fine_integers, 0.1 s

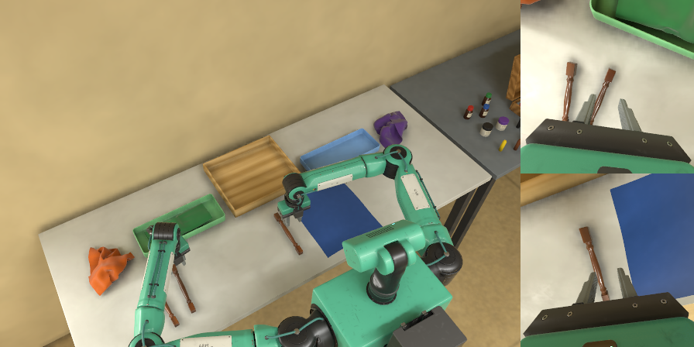R 537 -14 68, 0 -1 -100, -7 -100 1, 38. L 556 446 82, 0 0 -100, 20 -98 0, 43. Base. Camera -326 536 1566, 58 -28 -77, -46 -89 -2
53737,-1430,6755,31294,-1046,-36,3814,55643,44571,8159,-31256,-3167,11,4303,0,0,0

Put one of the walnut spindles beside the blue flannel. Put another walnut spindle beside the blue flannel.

53556,-345,6471,31301,-90,-46,3814,53623,45239,7627,-31410,-979,27,4004,2,-5,-4
